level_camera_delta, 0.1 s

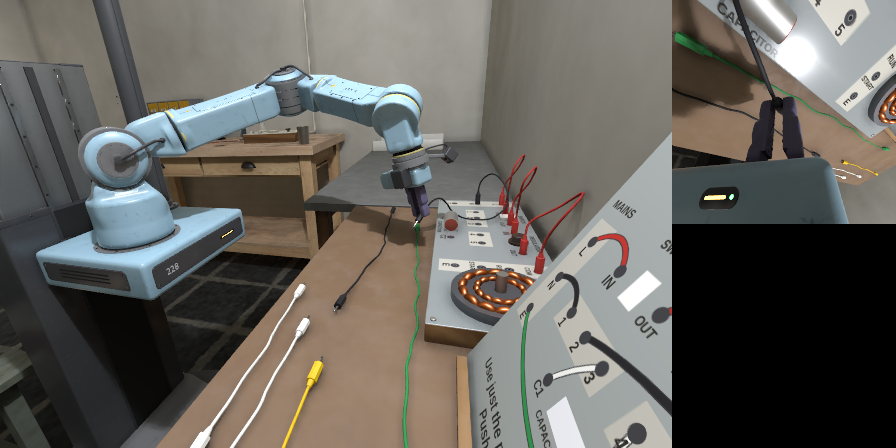R 158 219 626, 23 97 -12, 54 -23 -81, 11. Base. Camera 304, -2 35 94, 100 7 0

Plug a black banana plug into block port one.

R517492517509507484489 B500500500
